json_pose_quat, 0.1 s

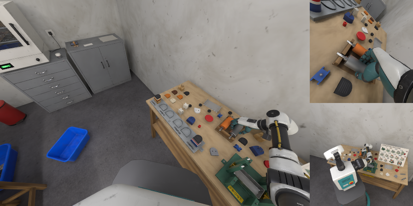R 490 -465 38, 0 0 -100, 66 75 0, 35, tips 15 21 124, 21 71 125, 4 71 125, -12 71 122, -27 68 110. Base. Camera 76 10 687, 64 13 -76, 19 -98 -1
{"arm": {"position": [0.490, -0.465, 0.038], "rotation": [0.002, 0.352, 0.936, -0.002], "gripper": 0.035, "thumb": [0.015, 0.021, 0.124], "index": [0.021, 0.071, 0.125], "middle": [0.004, 0.071, 0.125], "ring": [-0.012, 0.071, 0.122], "little": [-0.027, 0.068, 0.110]}, "base": [0.000, 0.000, 0.000]}

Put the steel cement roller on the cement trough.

{"arm": {"rotation": [0.002, 0.353, 0.936, -0.002], "gripper": 0.018, "thumb": [0.019, 0.064, 0.107], "index": [0.020, 0.047, 0.118], "middle": [0.004, 0.058, 0.121], "ring": [-0.013, 0.065, 0.120], "little": [-0.027, 0.067, 0.110]}}
